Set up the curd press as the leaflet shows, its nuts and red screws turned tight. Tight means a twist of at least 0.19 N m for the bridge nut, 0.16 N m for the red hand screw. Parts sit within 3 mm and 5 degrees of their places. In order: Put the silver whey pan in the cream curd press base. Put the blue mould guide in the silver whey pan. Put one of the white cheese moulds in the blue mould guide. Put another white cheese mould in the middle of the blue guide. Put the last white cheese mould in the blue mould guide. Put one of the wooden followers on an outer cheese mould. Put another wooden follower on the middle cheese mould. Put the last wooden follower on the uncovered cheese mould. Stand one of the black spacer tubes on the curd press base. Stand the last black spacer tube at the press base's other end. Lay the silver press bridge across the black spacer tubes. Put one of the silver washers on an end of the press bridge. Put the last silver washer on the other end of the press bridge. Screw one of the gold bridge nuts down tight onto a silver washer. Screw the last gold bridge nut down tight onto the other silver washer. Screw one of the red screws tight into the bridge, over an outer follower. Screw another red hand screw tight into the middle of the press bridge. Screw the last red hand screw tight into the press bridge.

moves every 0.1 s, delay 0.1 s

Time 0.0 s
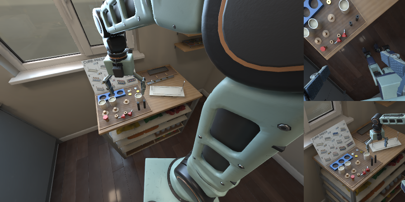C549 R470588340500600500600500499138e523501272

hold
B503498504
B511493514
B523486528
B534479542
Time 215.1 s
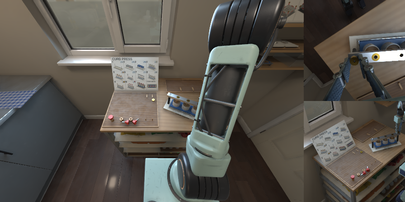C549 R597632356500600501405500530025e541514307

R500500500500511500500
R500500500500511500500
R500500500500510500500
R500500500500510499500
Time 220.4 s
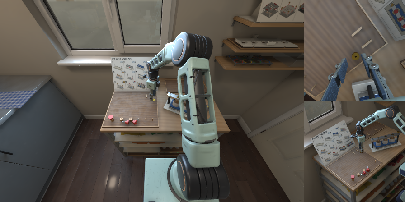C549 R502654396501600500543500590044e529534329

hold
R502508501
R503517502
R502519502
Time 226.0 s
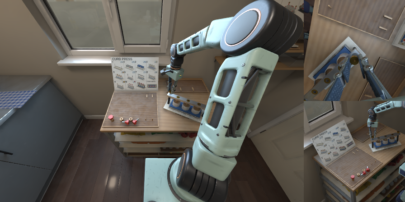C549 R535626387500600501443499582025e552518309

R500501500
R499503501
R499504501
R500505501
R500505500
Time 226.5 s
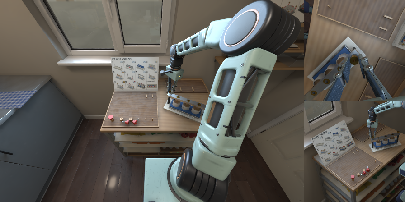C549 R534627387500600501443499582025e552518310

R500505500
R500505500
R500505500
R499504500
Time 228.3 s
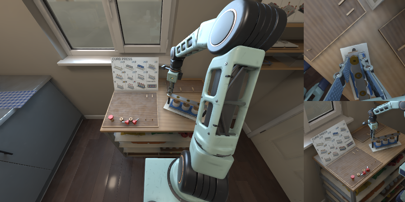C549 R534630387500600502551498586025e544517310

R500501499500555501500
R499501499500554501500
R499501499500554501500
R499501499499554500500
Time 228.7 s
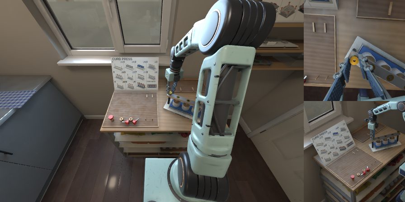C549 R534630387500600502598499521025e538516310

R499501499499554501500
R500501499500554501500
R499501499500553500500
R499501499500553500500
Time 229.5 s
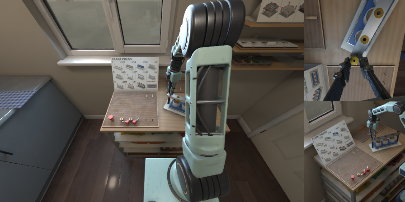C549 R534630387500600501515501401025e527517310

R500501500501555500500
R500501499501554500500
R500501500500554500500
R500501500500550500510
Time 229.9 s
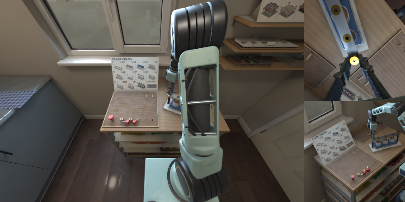C549 R534630387500600502439501421025e521518311

R500501500500532500509
R500501500500512500500
R501500500
R500500500500496500500
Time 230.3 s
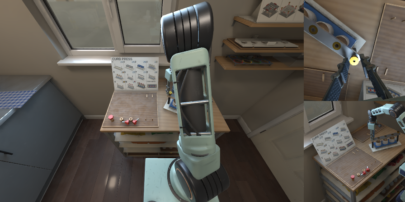C549 R534631387500600501409501459034e517519311

R500500500500477500500
R500500499500456499500
R501499499500447499500
R500499500500446500500
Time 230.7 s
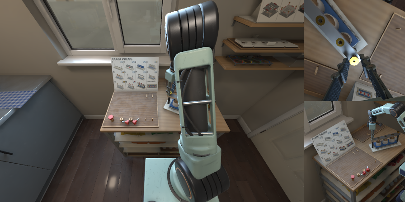C549 R534631387501600501428501431034e519518311

R500500501499446500500
R500500501499445500500
R500500500500445500500
R500500500500446500500
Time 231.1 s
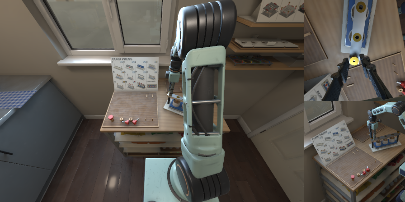C549 R534631387500600501502501400034e525517311

R500500500500446499500
R500500500500446499500
R500500499499445500500
R500500500499445500500
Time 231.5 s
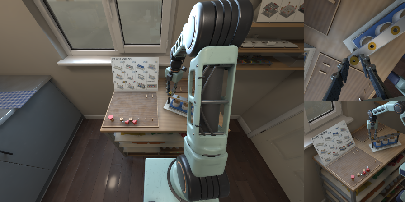C549 R534631387501600502574500432034e531516310

R500500501500446500500
R499500500500446500500
R500500499500446499500
R500500500499446499500
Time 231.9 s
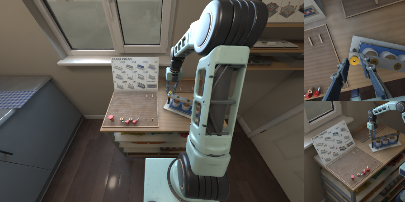C549 R534630387500600502600500509034e537516310

R500500500499445500500
R500500500500446500500
R500500500500445500500e517502500
R500500500500446499500
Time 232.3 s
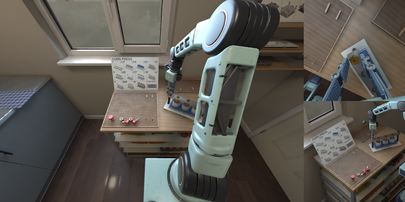C549 R534630387500600501561499579034e542517310

R501500501500445499500
R500500500499446500500
R500500500499446500500
R500501500500446500500
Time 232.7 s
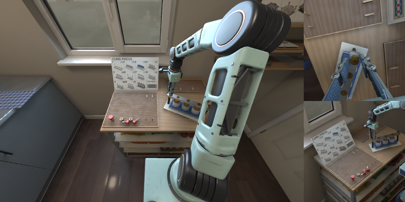C549 R534630387500600501484499599034e549518311

R500501500500446500500
R500500500500449499500
R500499500500469500500
R499500500500488500500
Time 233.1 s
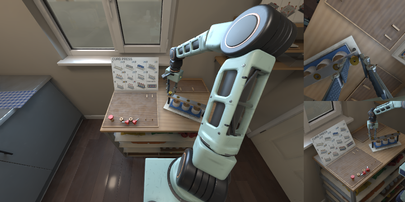C549 R534631387501600501418500558034e555520311

hold
R500500500
R500500500500501500482
hold
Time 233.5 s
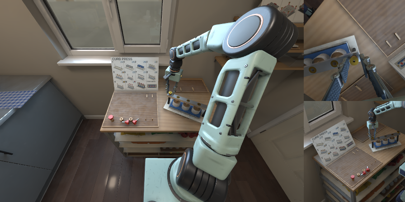C549 R534630387501600501412500548034e556520311

R500500500
hold
hold
hold
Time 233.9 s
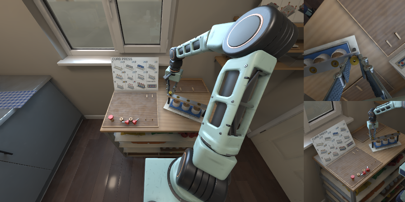C549 R534630387501600501413500549025e556520311

R500500500500523500500
R500500500500545501500
R500500500501554501500
R500500500501555500500
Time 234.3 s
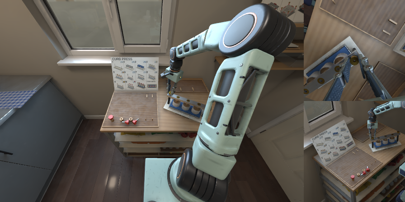C549 R535631387500600501441499581025e553520311

R500500500500555500500
R500500500500555500500
R500500499500554500500
R500500499500554500500
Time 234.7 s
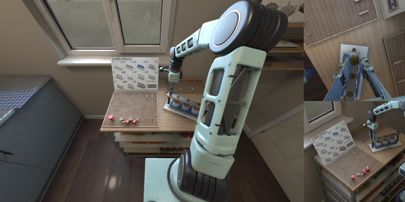C549 R534631387501600501519499598025e547518311

R500500499501555500500
R500500499501553500500
R500500499500555501500
R500500499500555501500
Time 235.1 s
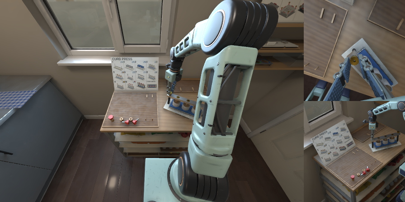C549 R534631387500600502585499553025e541517310

R500500499500554500500
R500500499500554500500
R500500499500555501500
R500500499500555501500
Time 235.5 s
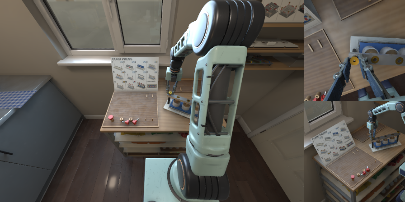C549 R534631387501600501597500475025e535516310

R500500499500555501500
R500500499500555500500
R500500499500555500500
R500500499501554500500
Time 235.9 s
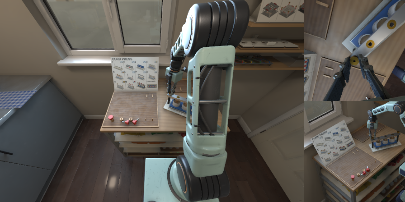C549 R534631387501600501546501411025e529517311

R500500499501554500500
R500500499501555501500
R500500499500554501500e491501500
R500500499500554500500
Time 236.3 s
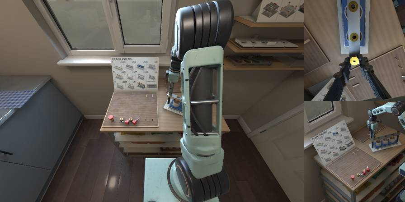C549 R534631387500600501467501406025e524517311

R500500499500555500500
R500500499500551500510
R500500500500532500500
R500500500500512500500
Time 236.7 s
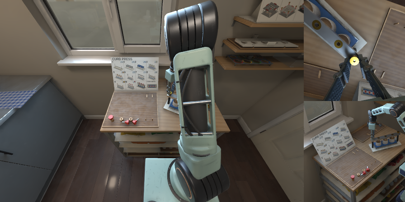C549 R534631387500600501412501453027e518518311

hold
R500500500500496500500
R500500500500477500500
R500500500500456499500
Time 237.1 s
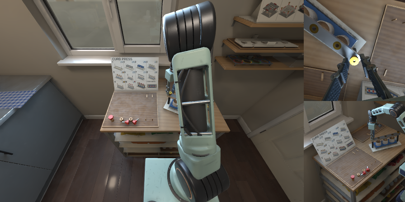C549 R534631387500600501412501452035e518519311

R501500500500447499500
R500500500500445500500
R500500500499445500500
R500500500499446499500
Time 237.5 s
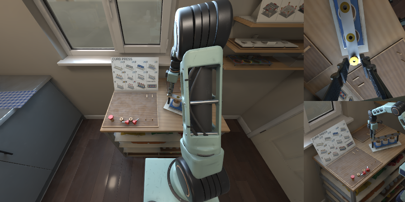C549 R534631387500600502472502404035e523517311

R499500500500445500500
R500500500500446500500
R501499500500446500500
R500500500499445500500
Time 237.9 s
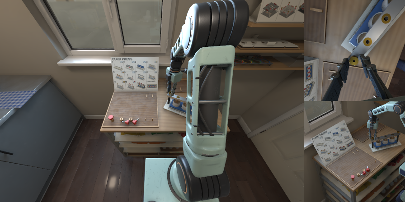C549 R534631387501600502551501414035e529517311

R500500500499445499500
R500500500500445499500
R500500500500446500500
R500500500500445500500
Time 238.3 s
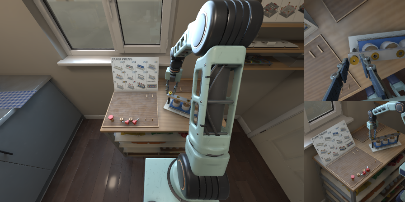C549 R534631387501600502598500479035e534516310

R500500501499446500500
R499500500499445499500
R500500500500444499500
R500500499500445500500
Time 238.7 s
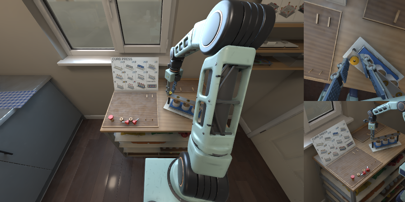C549 R534631387501600501582499557035e540517311

R500500500499445500500
R500500500499446500500
R500500500500446500500
R500500500500445500500
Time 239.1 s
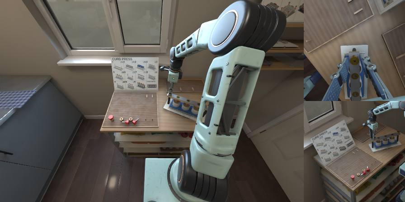C549 R534631387500600501513499599035e546518311

R500500500500446499500
R500500501500446499500
R500501500500445500500
R500500500500449500500
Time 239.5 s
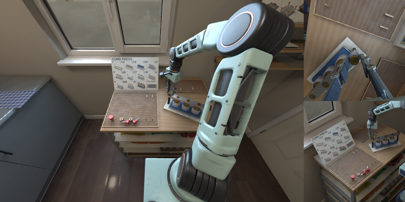C549 R534631387501600501437499578035e552519311

R500500500500467500500
hold
hold
hold
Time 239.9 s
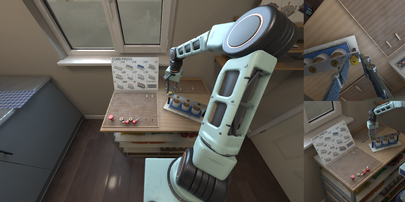C549 R534631387500600501412500548035e556520311

R500500500500500500481
hold
hold
hold
hold
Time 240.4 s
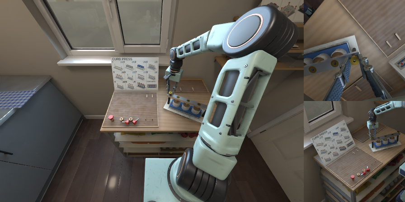C549 R534631387500600501412500548025e556520311

hold
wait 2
R500500500500523500500
R500500500500546500500
R500500500500554500500
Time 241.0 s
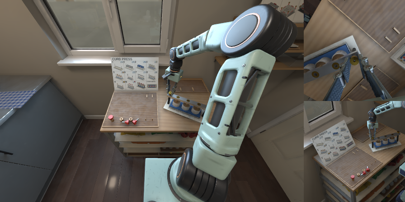C549 R534631387500600501425500566025e554520311

R500500500500555501500
R500500500501555501500
R500500499501555500500
R500500499500555500500
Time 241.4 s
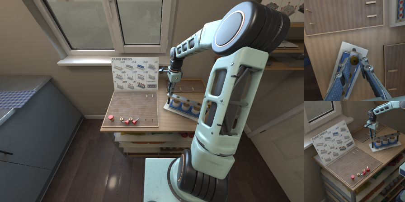C549 R534631387500600501498499600025e548518311

R500500499500555500500
R500500499500555500500
R500500499500554500500
R500500499500555500500
